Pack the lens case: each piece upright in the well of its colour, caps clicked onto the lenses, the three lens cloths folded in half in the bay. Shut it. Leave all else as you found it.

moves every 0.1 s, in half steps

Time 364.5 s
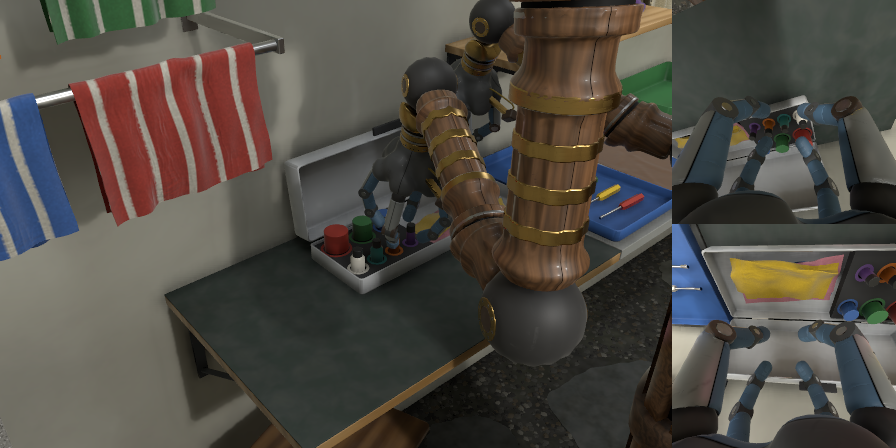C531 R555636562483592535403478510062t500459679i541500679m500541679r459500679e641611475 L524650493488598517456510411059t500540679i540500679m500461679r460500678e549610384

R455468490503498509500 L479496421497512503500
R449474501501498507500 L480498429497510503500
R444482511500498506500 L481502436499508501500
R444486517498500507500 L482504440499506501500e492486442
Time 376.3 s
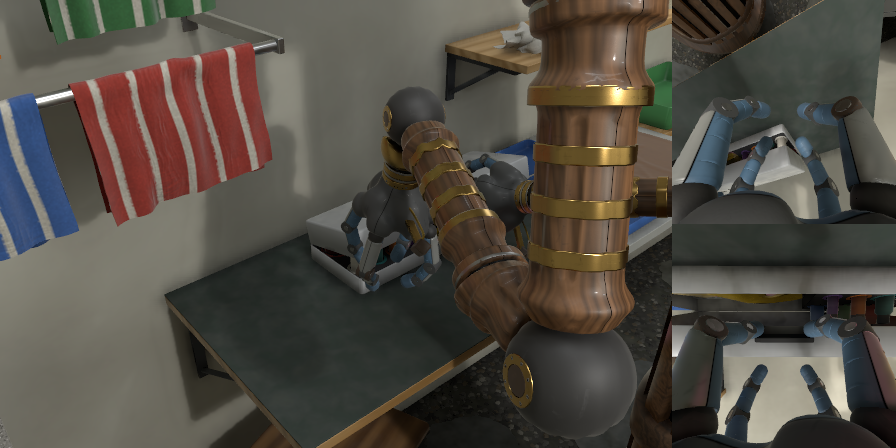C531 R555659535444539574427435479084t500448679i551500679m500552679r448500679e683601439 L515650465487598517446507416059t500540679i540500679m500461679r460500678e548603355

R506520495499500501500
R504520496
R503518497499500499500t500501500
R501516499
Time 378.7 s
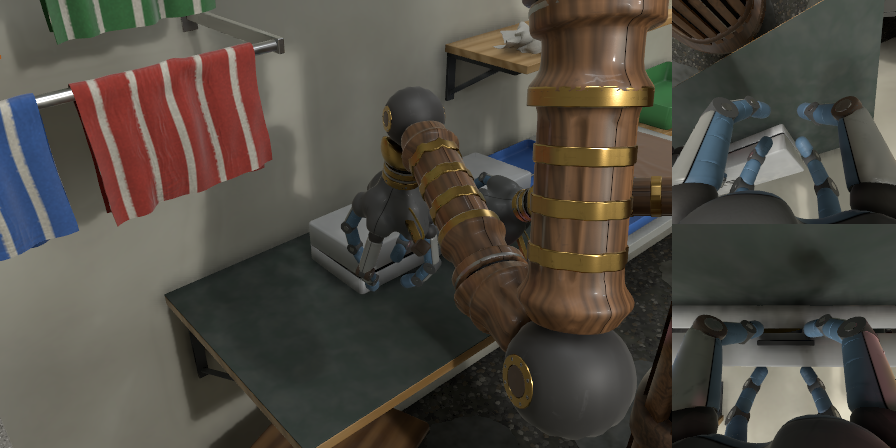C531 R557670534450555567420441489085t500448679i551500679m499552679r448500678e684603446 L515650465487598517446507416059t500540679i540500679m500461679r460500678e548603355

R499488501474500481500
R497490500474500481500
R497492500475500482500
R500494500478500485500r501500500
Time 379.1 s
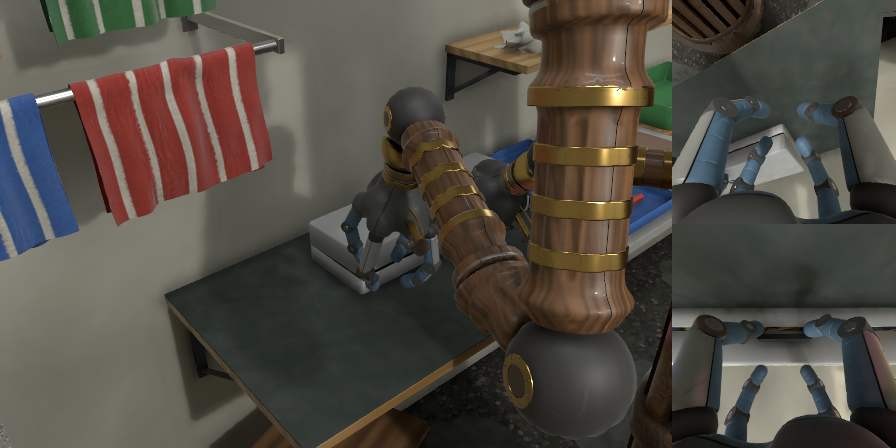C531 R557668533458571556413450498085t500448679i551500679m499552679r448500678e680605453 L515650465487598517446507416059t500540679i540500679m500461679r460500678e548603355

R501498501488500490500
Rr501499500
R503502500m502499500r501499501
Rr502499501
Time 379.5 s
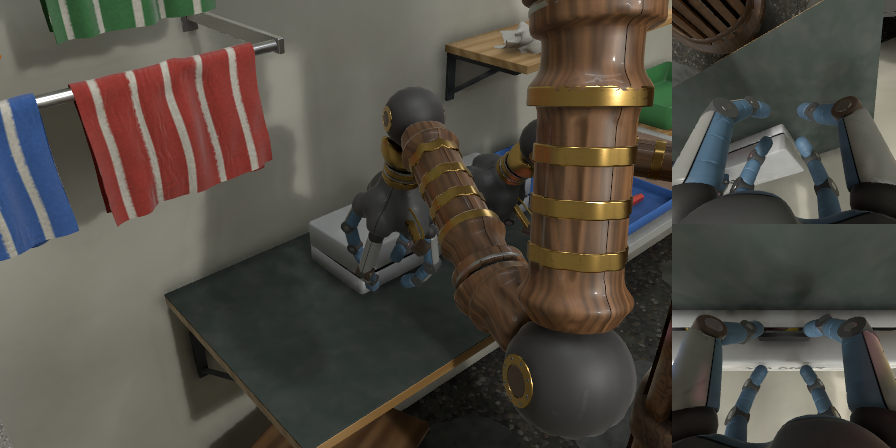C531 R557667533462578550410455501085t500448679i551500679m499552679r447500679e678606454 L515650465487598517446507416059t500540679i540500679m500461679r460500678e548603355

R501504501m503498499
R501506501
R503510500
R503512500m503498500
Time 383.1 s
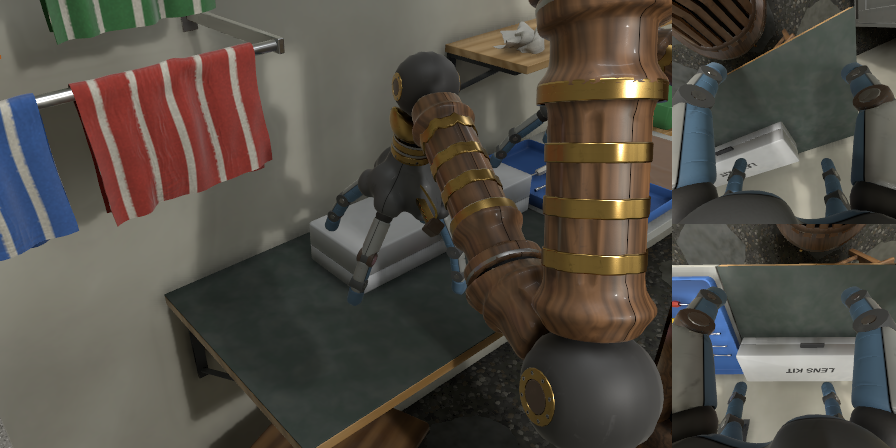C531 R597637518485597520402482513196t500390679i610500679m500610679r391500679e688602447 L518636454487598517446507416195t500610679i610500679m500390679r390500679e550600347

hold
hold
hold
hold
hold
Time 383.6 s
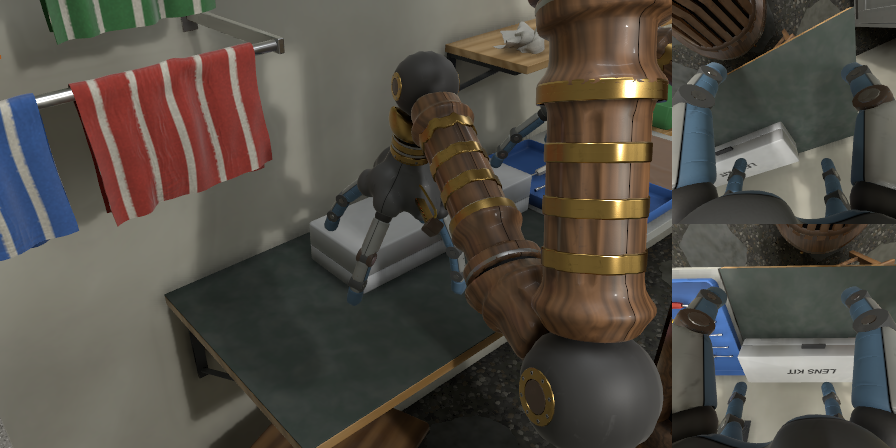C531 R598636518486597519402484513196t500390679i610500679m500610679r391500679e688602447 L518636454487598517446507416195t500610679i610500679m500390679r390500679e550600347

hold
R503502500
hold
hold
hold
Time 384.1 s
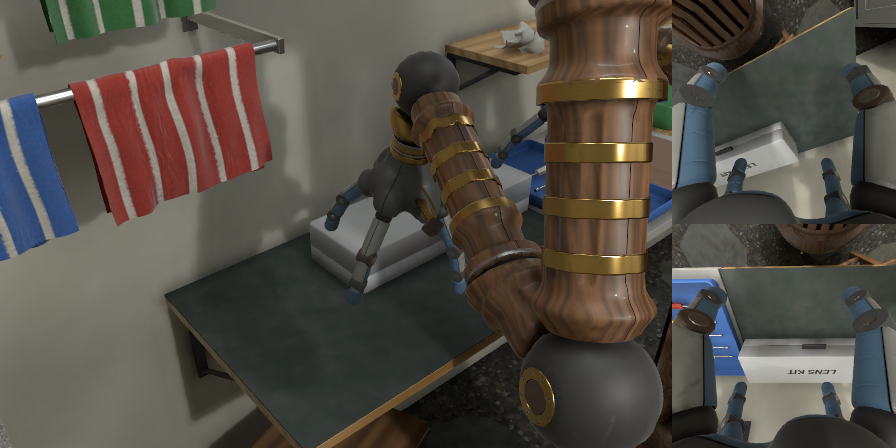C531 R598637518486597519402484513196t500390679i610500679m500610679r391500679e688602447 L518636454487598517446507416195t500610679i610500679m500390679r390500679e550600347

hold
hold
hold
hold
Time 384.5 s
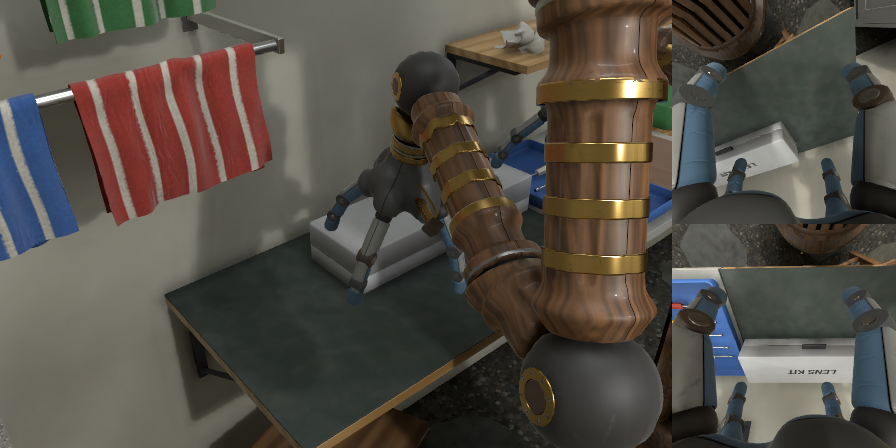C531 R598637518486597519402484513196t500390679i610500679m500610679r391500679e688602447 L518636454487598517446507416195t500610679i610500679m500390679r390500679e550600347

hold
hold
hold
hold
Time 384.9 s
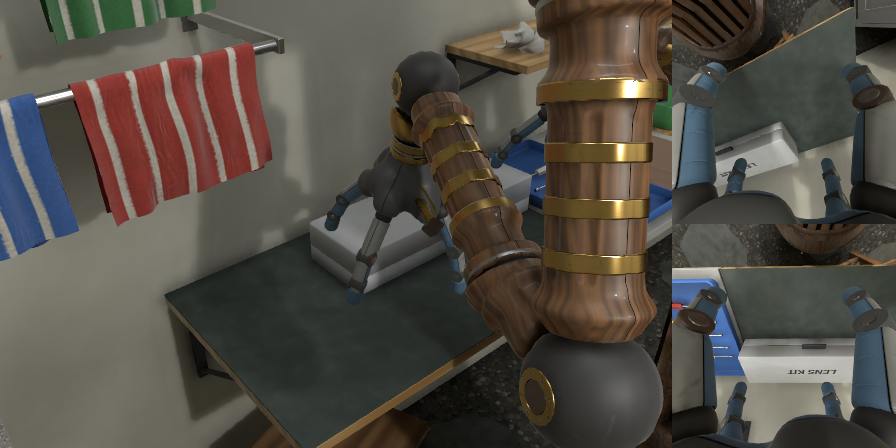C531 R598637518486597519402484513196t500390679i610500679m500610679r391500679e688602447 L518636454487598517446507416195t500610679i610500679m500390679r390500679e550600347

done
